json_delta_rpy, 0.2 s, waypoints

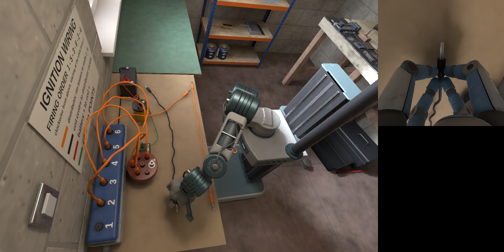R 550 291 877, 17 -9 -98, 72 -66 19, 14, tips 0 -20 156, 21 0 157, 0 13 159, -14 0 159. Base. Camera 638 478 1715, -20 -53 -83, -98 15 14

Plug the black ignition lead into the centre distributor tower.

{"arm": {"position": {"x": 9.8, "y": -13.4, "z": 37.6}, "rotation": {"roll": -9.0, "pitch": -8.1, "yaw": 8.2}, "grip": 0.00, "thumb": {"thumb_x": 0.0, "thumb_y": 3.5, "thumb_z": -1.5}, "index": {"index_x": -5.4, "index_y": 0.0, "index_z": -2.0}, "middle": {"middle_x": 0.0, "middle_y": -11.4, "middle_z": -5.4}, "ring": {"ring_x": 10.4, "ring_y": 0.0, "ring_z": -5.3}}}
